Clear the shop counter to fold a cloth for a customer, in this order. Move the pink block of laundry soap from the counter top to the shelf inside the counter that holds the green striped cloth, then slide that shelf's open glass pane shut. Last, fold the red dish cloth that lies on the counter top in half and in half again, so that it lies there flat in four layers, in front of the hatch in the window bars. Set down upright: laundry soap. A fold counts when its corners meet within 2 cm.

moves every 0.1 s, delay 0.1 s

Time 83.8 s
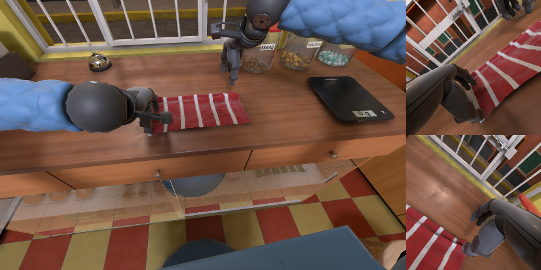C551 R520568363500600500489500599053t517513624i527581624m506581625r484581621e597528310 L465581329498598520507520402056t516489623i527417624m506417624r484417621e390532281

L505501500
Lt503502500
L502496499
L501490499
L497488502498500501500t500501500
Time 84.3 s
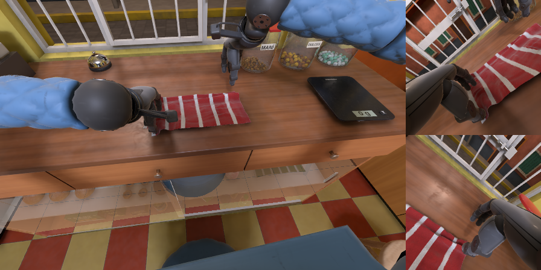C551 R520568363500600500489500599053t517513624i527581624m506581625r484581621e597528310 L466579329498598520507520402057t519491624i527417624m506417625r484417621e391531282

L493491505495501502500t499499500
L490495509492502503500t498499500
L487499511489502503500
L487501511489501503500
L489501510491501503500
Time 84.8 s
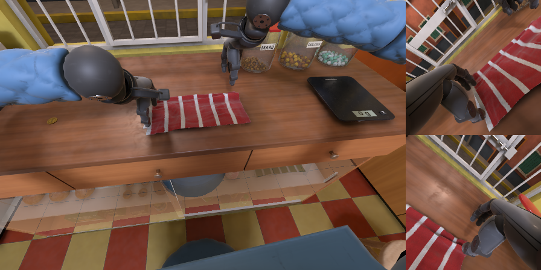C551 R520568363500600500489500599053t517513624i527581624m506581625r484581621e597528310 L461578334494600504504505400057t517490624i527417624m506417625r484417621e390528281

L494500506495501502500
hold
L500499498500500501500
L500499498
Lt500499500i500502501m500502500r500501500
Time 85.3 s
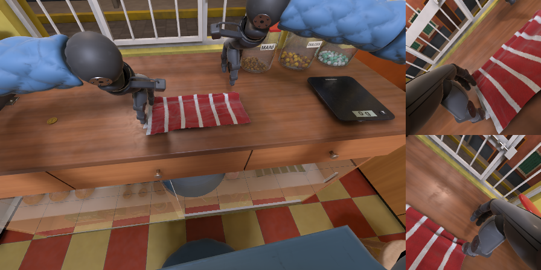C551 R520568363500600500489500599053t517513624i527581624m506581625r484581621e597528310 L459578335491600500503500400057t517490624i527417624m506417625r484417621e390528281

L499504500501500500500t500497500m500501500
L499511500503500500500t500499500i500501500m500501500
L499514499t500497500i500502500m500501500
L499513499t500499500i500501500
L499509499
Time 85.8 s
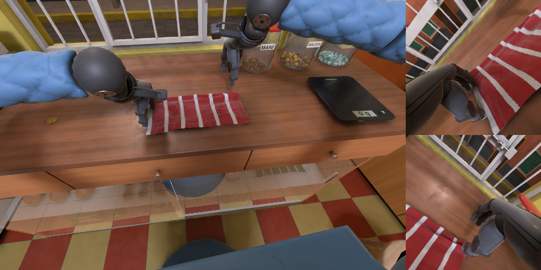C551 R520568363500600500489500599053t517513624i527581624m506581625r484581621e597528310 L459582336491600503503503400053t516489624i527420625m506419625r484418621e390531281

Li500499500
L499507499
L499505499
L499504498t501498500i500499500
L499503498
